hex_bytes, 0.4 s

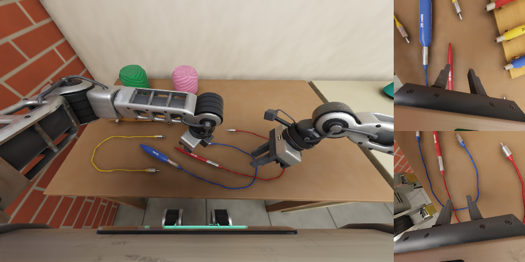R 188 393 176, -44 90 -1, 38 20 90, 34. L -18 407 237, -21 96 16, 60 0 80, 41. Base. Head 0 54. Camera 451, 0 81 59, 100 0 0

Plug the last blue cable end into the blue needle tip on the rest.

8BC98D8217E37CF62CB1F9C4A627F4714803B649F8800800800800800
